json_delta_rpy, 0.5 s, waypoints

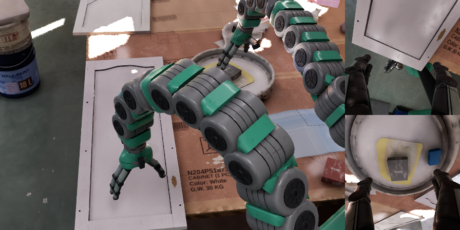R 838 -442 139, 25 2 -97, -7 100 0, 126, tips 0 -75 146, 12 74 147, -12 74 147. L 565 241 152, 0 0 -100, -23 -97 0, 126, tips 0 75 145, 12 -74 146, -12 -74 146. Camera -193 755 1196, 58 -49 -66, -65 -76 -1

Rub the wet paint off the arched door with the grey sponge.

{"right": {"position": {"x": -28.9, "y": 7.5, "z": 34.6}, "rotation": {"roll": 0.1, "pitch": 0.6, "yaw": 0.0}, "index": {"index_x": 0.0, "index_y": 0.4, "index_z": -0.1}, "middle": {"middle_x": 0.0, "middle_y": 0.4, "middle_z": -0.1}}, "left": {"position": {"x": -0.4, "y": 0.0, "z": -0.2}, "rotation": {"roll": 0.0, "pitch": 0.1, "yaw": 0.0}, "thumb": {"thumb_x": 0.0, "thumb_y": 0.8, "thumb_z": -0.1}, "index": {"index_x": 0.0, "index_y": 0.1, "index_z": 0.1}, "middle": {"middle_x": 0.0, "middle_y": 0.2, "middle_z": -0.5}}}
